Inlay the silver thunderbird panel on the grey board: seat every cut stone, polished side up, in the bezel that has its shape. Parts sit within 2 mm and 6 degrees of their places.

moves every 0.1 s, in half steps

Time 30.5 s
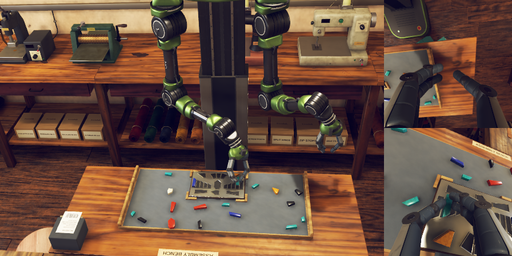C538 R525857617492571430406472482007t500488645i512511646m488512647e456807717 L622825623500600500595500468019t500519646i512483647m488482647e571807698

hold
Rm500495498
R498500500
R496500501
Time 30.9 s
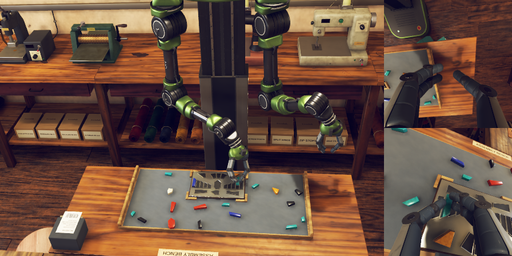C538 R526857617492571430406472482007t500488645i512511646m488512647e456807717 L622825623500600500595500468019t500519646i512483647m488482647e571807698

hold
hold
hold
hold
R498506502
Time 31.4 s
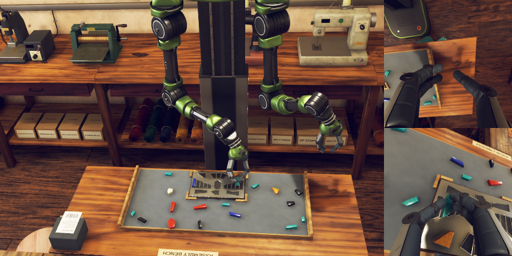C538 R525857617492571430406472482007t500488645i512511646m488512647e456807717 L622825623500600500595500468019t500519646i512483647m488482647e571807698

R498516502
R498522502
R498524502498502500500t500502500m500497499
R498520502t500501500m500499500
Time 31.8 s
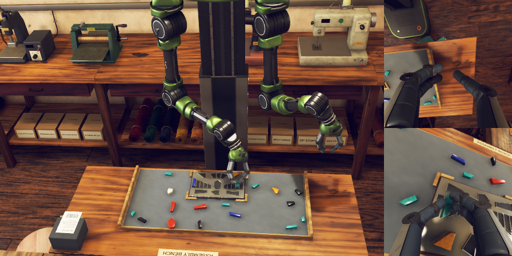C538 R525860617492571430406472482007t500487645i512511646m488512647e456807717 L622825623500600500595500468019t500519646i512483647m488482647e571807698

R500514502t500499500i500501500m500501500
R500508502500500500500t500498500i500503500m500502500
Rt500497500i500504500m500503500
hold
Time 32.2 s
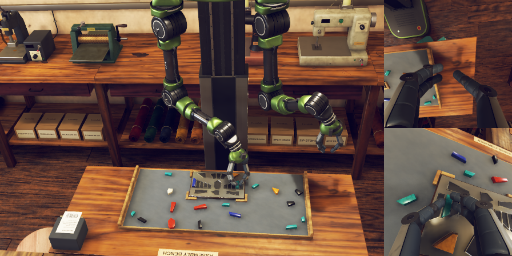C538 R525862617491571430406472483011t500485645i512513646m488514647e456807717 L622825623500600500595500468019t500519646i512483647m488482647e571807698

Rm500502500
Rt500499500i500502501
R498498502t500499500
Ri500501500
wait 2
R500478502
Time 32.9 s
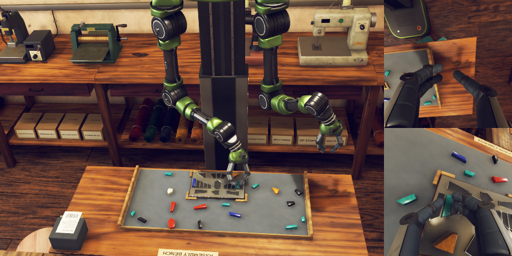C538 R525862617492571430406472483015t500483645i512515646m488516647e456807717 L622825623500600500595500468019t500519646i512483647m488482647e571807698

R508458501500496500500
R542450494500488500500
R579458488500476498500t500496500i500504500m500504499
R614472479500466498500
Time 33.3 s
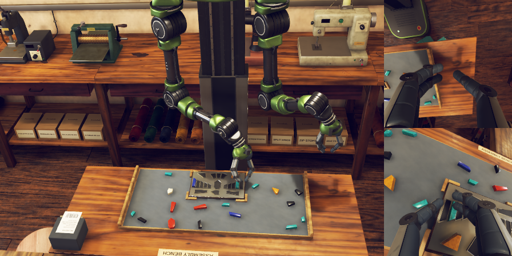C538 R533856615497571429407472476019t500482646i512517646m488517647e458807715 L622825623500600500595500468019t500519646i512483647m488482647e571807698

R634486477502460498500i500504500
R644494474502456498500m500502500
R648496475501454496500t500499500
R648498475501454496500
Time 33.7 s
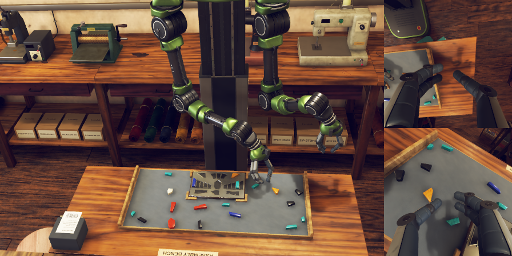C538 R557855611515571431415473454024t500479646i512520646m488520646e470806703 L622825623500600500595500468019t500519646i512483647m488482647e571807698

R648498475501454496500
R648500475501454496500
R642504474501456496500
R620518478502462498500
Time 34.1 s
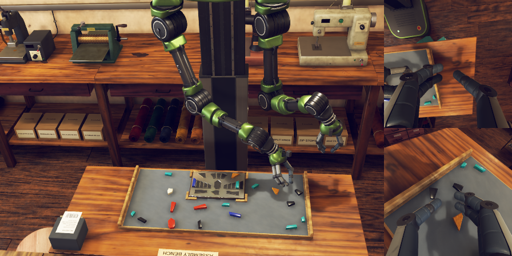C538 R581856606533571437429475434024t500479646i512520646m488520646e485800690 L622825623500600500595500468019t500519646i512483647m488482647e571807698

R590532483502472498500
R553528492502482498500
R524516498 L496498503
hold
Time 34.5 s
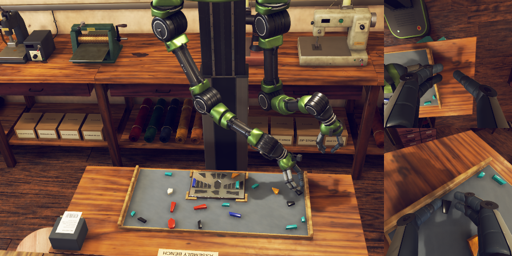C538 R591860605539571442436476427024t500479646i512520646m488520646e495793681 L622825623500600500595500468019t500519646i512483647m488482647e571807698

hold
hold
hold
R485482497500508500500t500491500i500509500m500509500
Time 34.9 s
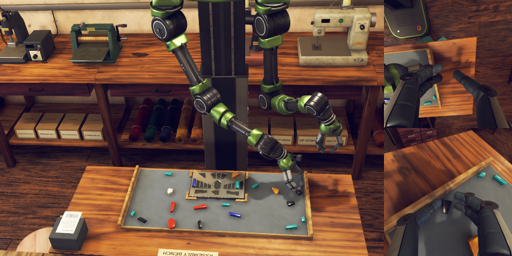C538 R591860605540571442436476427024t500479646i512520646m488520646e495793681 L622825623500600500595500468019t500519646i512483647m488482647e571807698

R468466490502516500500t500483500i500517500m500517500
R433462476504534499500t500483500i500517500m500517500
R397470462508552499500
R369480451510566498500
